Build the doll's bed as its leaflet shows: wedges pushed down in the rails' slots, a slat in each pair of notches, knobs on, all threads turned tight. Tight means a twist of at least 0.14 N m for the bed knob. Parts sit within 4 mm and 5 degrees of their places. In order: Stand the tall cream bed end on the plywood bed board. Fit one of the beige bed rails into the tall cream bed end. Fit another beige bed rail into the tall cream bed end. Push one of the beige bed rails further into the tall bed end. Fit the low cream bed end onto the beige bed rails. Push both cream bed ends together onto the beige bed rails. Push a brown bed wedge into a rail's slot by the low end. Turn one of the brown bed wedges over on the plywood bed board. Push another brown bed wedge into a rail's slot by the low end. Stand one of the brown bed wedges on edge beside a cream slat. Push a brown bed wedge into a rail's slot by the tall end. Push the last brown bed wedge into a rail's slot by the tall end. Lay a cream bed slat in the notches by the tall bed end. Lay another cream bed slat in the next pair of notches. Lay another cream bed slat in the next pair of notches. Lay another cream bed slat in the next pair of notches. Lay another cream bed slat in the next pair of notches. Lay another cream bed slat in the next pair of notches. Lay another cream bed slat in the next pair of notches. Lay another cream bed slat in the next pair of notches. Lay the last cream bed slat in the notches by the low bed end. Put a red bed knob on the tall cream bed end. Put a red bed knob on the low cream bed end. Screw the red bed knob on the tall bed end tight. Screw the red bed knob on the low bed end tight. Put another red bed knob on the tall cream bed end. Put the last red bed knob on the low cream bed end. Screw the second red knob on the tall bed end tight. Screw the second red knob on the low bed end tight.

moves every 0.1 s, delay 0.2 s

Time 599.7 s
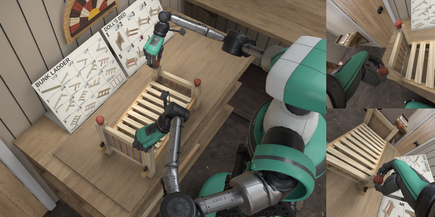C555 R491772507500600501442501418025t515525624i524565625m506565624r490540563l479540557e575728493 L486756389498600500598502518026t515475624i524434625m506435625r490459561l479460555e511706310

R500502500500547501500r500500497l500500498 L500502501500548499500t502477493i498511496m500509496r500499497
R500502500499548500500 L500503501500548500500t502475492i498513496m500511496l500499498e520500469
R500502501499548500500r500501497l500500498 L500503501500548500500t502474491r500499498
R500502501500547501500 L500502501500548499500
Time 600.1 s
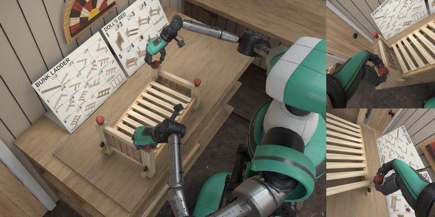C555 R491772507500600501404501471024t514525624i525564625m506565625r490540559l479540554e593735500 L486756390498600499589501454025t515475624i524434625m506435624r490459558l479461553e518707295

R500502501500547500500l500501498 L500503501500547499500r499499499l500499499
R499502501500547500500 L500503501500546499500
R499502501501546500500t504525492r499501499 L501502501500545499500
R500502501501547500500 L501503501500546499500r500499499
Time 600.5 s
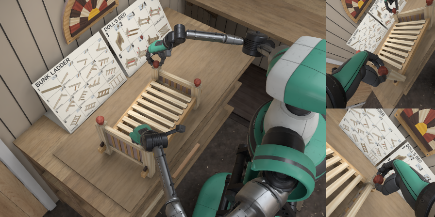C555 R491772507500600500408500539024t514526624i525564625m506565625r491541557l479540552e599737501 L486756390498600499538500408025t515474624i524434625m506435624r490458557l478459551e523707288

R500502502500548499500r499501499l500501499 L501503501500548499500e485505522
R500502502500549499500 L501502501499549499500
R500502501501548499500 L501502501499548499500
R500502501501533499500 L501502501500533499500
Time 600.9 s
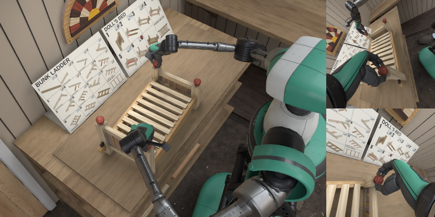C555 R491772507499600499454500589024t515525624i525564625m506564625r490542556l478541552e589740496 L486756390497600500471499404025t515474624i524434625m506435625r490457556l478459551e519709294

R500502501501514499500 L501502501500514499500
hold
hold
R499500501500496499500t503522493i497488496m500490496r500501500 L502501501499496499500t502478493i498511496m500510496
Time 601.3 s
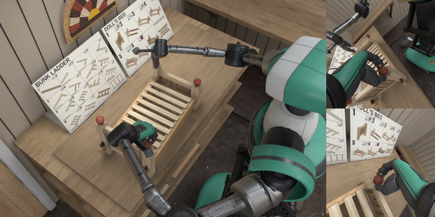C555 R491772507499600501492499600024t515525624i525564625m506564625r490542556l478542551e578741489 L486756390498600501437499422025t515474624i524434625m506435625r490457556l478459551e514711303

R499499501500490499500t501510498i499495499m500496499 L502499501499490499500t501490498i499505499m500504499
R499499502500477500500t500499500i500501500m500501500r500499500 L502499501499477500500t501500500i500499500m500499500e508495483
R499499501500464500500r500499500e528498520 L501499501500465500500t501501500i500498500
R500500500500456500500t500499500i500502500m500502500 L501500500500456500500t501501500i500498500m500498500
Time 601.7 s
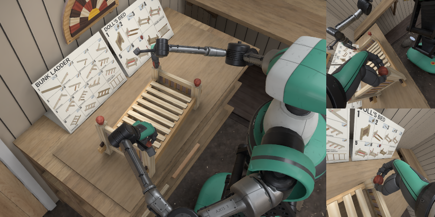C555 R491772507500600500481500598025t515524624i524564625m505565625r490543556l478542551e580741489 L486756390498600500446499416026t514476624i524434625m507435625r490457556l478459551e514711302

R501499500500453500500t499499500i500503500m500502500 L501500500500453500500t501501500i500497500m500498500
R501499500500452500500t499497500i500505500m500505500l500500501 L501499500501453500500t500503500i500495500m500495500r500500501
R500499500500452500500t499496500i500507500m500506500r500499504 L500499500501454500500t500503500i500495500m500494500r500502503l501502503
R500499500500453500500t500498500m501506500l501498505 L500500500501454500500r500502506l500502505
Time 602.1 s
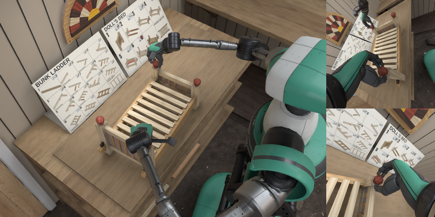C555 R491772507500600500426500568030t515522624i524567625m505567625r490542556l478542551e592740498 L486756390498600499507499400031t515478624i524431625m507432625r490457556l478459551e520708291

R500500500500454500500r500499507l500499503 L499500501501454500500r500501504l500501504e498494503
R500500500499453500500i499501500l501498505 L499500500500453500500l500500502
R500499501499452500500r500500504l501499504 L499499500500452501500r500500502l501500502
R499499501499451501500r500500502 L500499500500451501500i500499500
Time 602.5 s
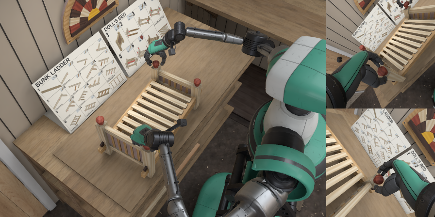C555 R491773507501600501400501506039t515519624i524574625m506574625r490540562l478540555e599737502 L486756390499600500568501427038t515480624i524427625m507427625r490459561l478460555e523706288

R499500500499452501500r500500502l500500502 L500500500500451500500r500500502l500500502e479496535
R499500500500454501500 L499500499500453500500r500500502l500500502
R500500500500456500500r500500501l500500501 L499500499499456500500r500500502
R501500499500464500500 L500500499499464500500r500500502l500500502
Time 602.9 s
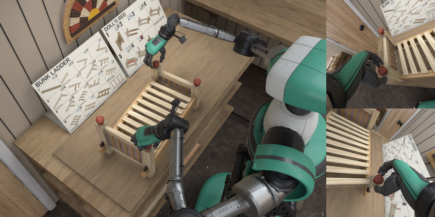C555 R491772507500600500421500439039t515519624i523574625m506574625r490540565l479539559e589734499 L486756390499600501599502489039t515480624i524426625m507427625r490459563l478461557e516705299

R501499499501476500500 L501500499499476500500
R501499500501488500500 L501500499499487500500r500501501
Ll501500500
R501499500500499500500 Ll501500500
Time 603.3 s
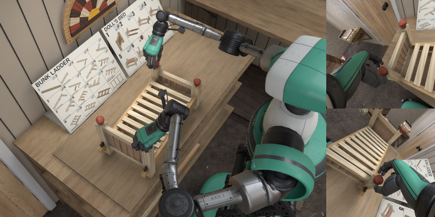C555 R491772507500600500456500410039t515520624i523574625m506574625r490540566l479539559e572725491 L486756390498600501594502534039t515480624i524426625m507427625r490459565l478461559e510705312

hold
hold
hold
hold
R500500500t500503500i500498500m500498500 Lt500497500i500502500m500502500
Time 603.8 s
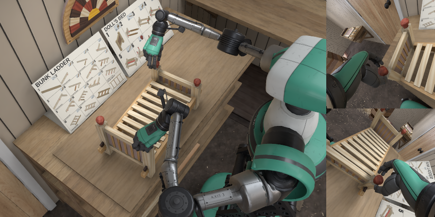C555 R491772507499600500458500409039t515520624i523574625m506574625r490540566l479539559e570723489 L486756390498600500593502536039t515480624i524426625m507427625r490460566l479461559e510706313

R500500500500501500500t500505500i500496500m500496500 L500499500t500495500i500504500m500504500
Ri500496500m500496500 L499499500
Rt500504500i500496500m500496500 L499499500500501500500t500496500i500504500m500504500
R500500499500501500500t500499500i500496500m500496500 L500500500t500501500i500503500m500504500
Ri500496500m500496500 L500500500500501500500i500503500m500504500
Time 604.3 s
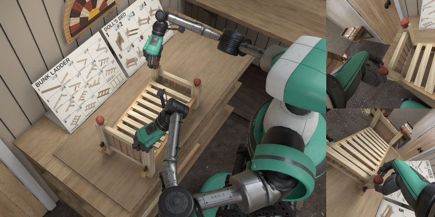C555 R491772507500600500457500410032t515523624i523570625m506570625r490540566l479539559e570723490 L486756390498600500593502536032t515477624i524430625m507430625r490460566l479461559e510705313

Ri500496500m500496500 Li500503500m500504500
R499499500i500496500m500496500 Li500503500m500499500
R500499501500501500500i500495500m500498500 L501500500500501500500i500504500
R500499501500502500500t501507499i500498499m500498499 L501500500500502500500
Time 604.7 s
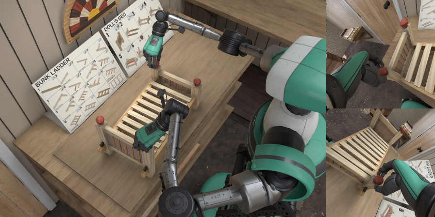C555 R491772507500600500456500410030t515521624i524566625m506566625r490540566l479539559e570724490 L486756390498600500594502534030t515478624i524433625m507433625r490460566l479461559e510705313

R501500501500507500500t501519496i499494498m500494497r500500498l500500498 L501500500500507500500t501491499m500505499r500500499l500500499e502495493
R500501501501514500500t502528492i498489496m499489495r500500497l501500497 L500501500500514500500t501484496i499506498m499509497r500500497l500500497
R500501501501527500500t503528491i498487496m499487495 L500501500500527500500t501487497i499505498m499507498
R500501500500539500500t503528491i498485495m499486495r500500497l501501497e546522521 L500501500500538499500t500486497i499506498m500507498r500500497
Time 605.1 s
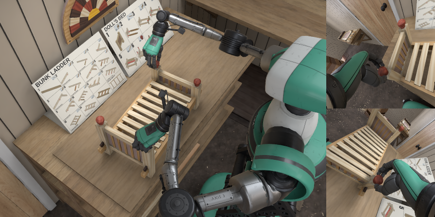C555 R491772507500600500449500414026t515524624i524565625m507565625r490540565l478539559e572725491 L486756390498600500596502527027t515476624i524435625m506433625r490460565l479461559e510705312

R500502500500545501500t503527491r500500497 L500501500500544499500t501483496i498508498m500508498r500500497l501499498
R500502500500546501500l500500498 L500501501500546500500t501481495i498509497m500509497l501499498
R500502500499547500500r500500497l500500498 L500501501500547500500t501478494i498511497m500511496r500500497l501499498e519501469
R500502500499547500500 L500502500500547500500t501475492i499512496m500512495r500500497l500500498
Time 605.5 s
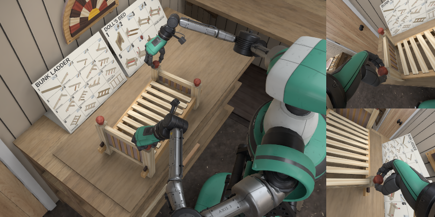C555 R491773507500600501411500454025t514525624i524565625m506565625r490540561l479540555e589734499 L486756390499600499596501472026t516475624i524435625m506434625r490460561l479460556e516705299

R499502500500547500500r500501497l500501498 L500501500500547500500t501474491l500500498
R499502500500546500500 L500501500500547499500r500499498l500500498
R499502500500546500500 L499501501501546499500r500499498l500499498
R499502500501544500500t505527491r500501499l500501498 L499501501501543500500e495502507
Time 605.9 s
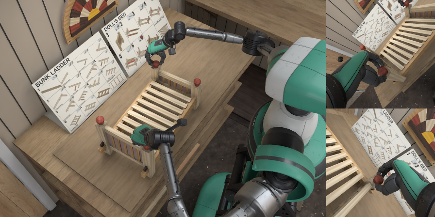C555 R491773507500600500402500522024t513525624i525564625m506565625r490540558l479540553e599736502 L486756390498600499555500417024t515474624i524435625m506434625r490460558l479460553e522706288

R499502500501529500500 L500501501501528500500
L499501501500511500500r499499499l500499499
Rt507527491m500486494r499501499
hold
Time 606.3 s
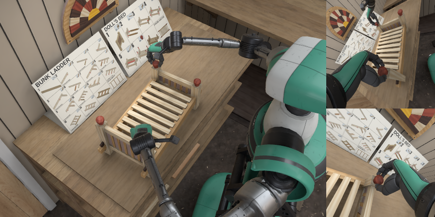C555 R491773507499600500425499566024t513525624i525564625m505565625r490542557l478541551e595738499 L486757390498600500509501400024t515475624i524436625m506435624r490459557l478459552e522707289

L499501501500501500500r500498500
L499501501500507500500
L499501502499514500500
L499501502499518500500
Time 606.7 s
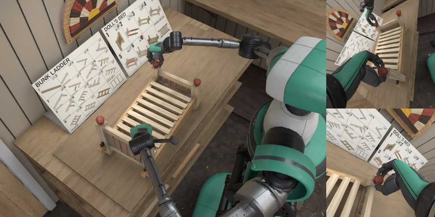C555 R491773507499600501425499566024t514525624i525564625m506565625r489542556l478542551e594738499 L486757390498600501506501400024t515475624i524436625m506435624r490458556l478458551e522707290

L499501502499519500500
L499501502500519500500
L499501502500519500500
L499501502499519500500
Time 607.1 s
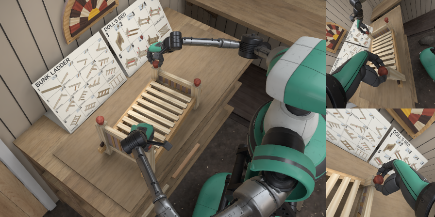C555 R491773507499600501425499566024t514525624i525564625m506565625r489542556l478542551e594738499 L486757390498600500481500402025t515475624i524436624m506435624r490457556l478458551e519708293

L499501501499519500500e492499514
L499501501499519500500
L499501501499519500500
L499501501499519500500
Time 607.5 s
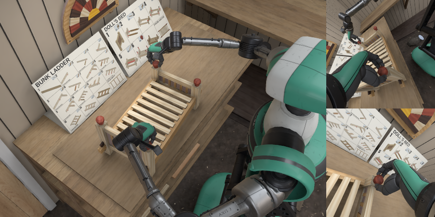C555 R491773507499600501425499566024t514525624i525564625m506565625r489542556l478542551e594738499 L486757390498600500455500411024t516475624i524436625m506435624r490457556l478458551e516709298

Rt507527491i497485495r500501499 L499501501499519500500
L499501501499519500500
L499501501499519500500
L499501501499519501500
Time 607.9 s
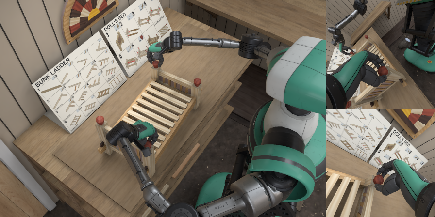C555 R491773507499600501425499566024t514525624i524564625m506565625r490543556l478542551e594738499 L486757390499600500432499427024t516475624i525436625m506435624r490457556l478458551e513710304

L500501501499520501500e494498518
L500501501499520500500
L499501501499519500500t498474492r500500499
L500501501499514500500
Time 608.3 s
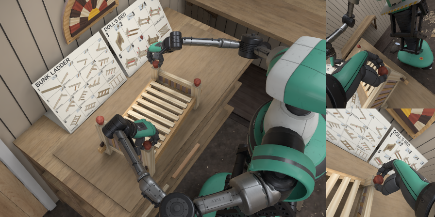C555 R491773507499600501425499566024t515525624i524564625m506564625r490543556l478542551e594738499 L486757390498600500414499449024t518475624i524435625m506435624r490457556l478458551e510710311

L500501500499510500500
R499500500 L499500500500497500500t495474491
L499500500500494500500
hold
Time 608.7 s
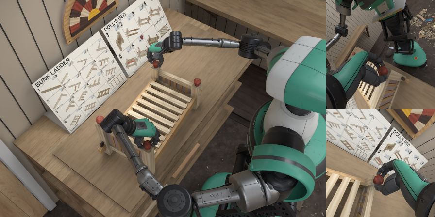C555 R491773507499600501425499566024t515525624i524564625m506564625r490543556l478542551e594738499 L486757390499600501407499464024t519475624i524435625m506436624r490457556l478458551e509710317

hold
hold
L500500501499504500500t495475492
L500500501499507500500
L500500501499507501500
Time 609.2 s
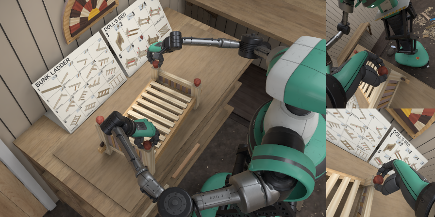C555 R491773507500600501425499566024t515525624i524564625m506564625r490543556l478542551e594738499 L486757390499600501409500459024t518474624i524435625m506435624r490457556l478458551e509710315

L500500501499505501500
L500500501500504500500
L499500500500502500500t494474491
hold
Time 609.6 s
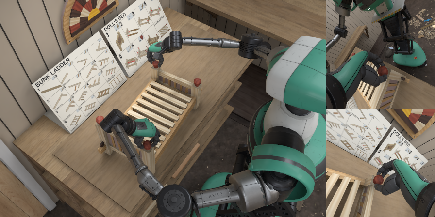C555 R491773507500600501425499566024t515525624i524564625m506564625r490543556l478542551e594738499 L486757390499600501406499466025t518475624i524435625m506435624r490457556l478458551e509710317

L500500501
R499500500500501500500
R499500500500508500500 Lt493475491
R499500500500515500500
R499500501500518500500
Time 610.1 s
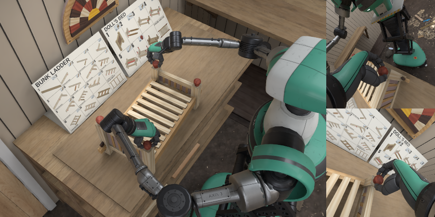C555 R491773507500600501425499567024t515525624i524564625m506564625r490543556l478542551e594738499 L486757390499600501406499467025t518475624i524435625m506435624r490457556l478458551e509710317

R498500500500519500500
R499500500500519500500 Lt492475491
R499500501500519500500
R499500501500519500500
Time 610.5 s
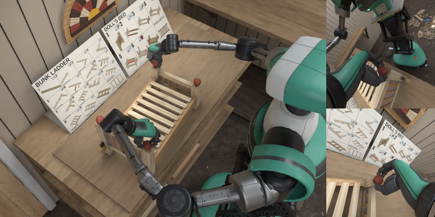C555 R491773507500600500444499583024t515525624i524564625m506564625r490543556l478542551e590739496 L486757390499600502406499467025t517475624i524435625m506435624r490457556l478458551e509710317

R499500500500520500500
R499500500501520500500
R499500501501519500500
R499500501500519500500
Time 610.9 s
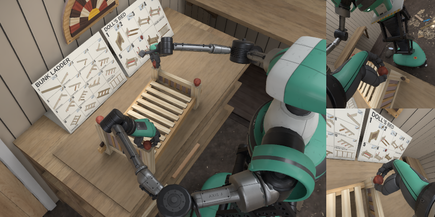C555 R491773508499600500469500595024t515525624i524564625m506564625r490543556l478542551e583740493 L486757390499600502406499467025t516475624i524435625m506435624r490457556l478458551e509710317

R499500501500518500500
R499500501500513500500 Lt492475491i498511497
R499500501500508500500
R499500501500504500500
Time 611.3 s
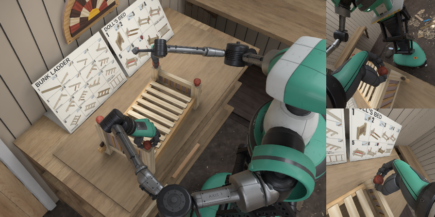C555 R491773508499600501495499600024t514525624i524563625m506564625r490543556l478542551e577740488 L486757390499600502406499467025t516474624i524435625m506435625r490457556l478458551e509710317

hold
hold
R499499501500497500500t504515497i498493498m500493498
R500498501500491500500t500501500i500500501m500499500e508498508
